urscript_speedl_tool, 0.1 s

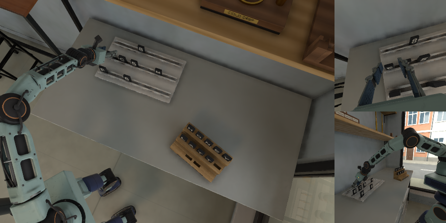R -294 1031 639, 24 77 60, 93 0 -37, 54. Base. Camera 1147, 1 96 29, 100 -1 0

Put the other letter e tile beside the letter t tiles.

speedl(in_tool([-0.017, -0.026, 0.033, 0.00, 0.00, 0.00]), a=5)
rq_move(156)
set_base([0.000, 0.000, 0.00])
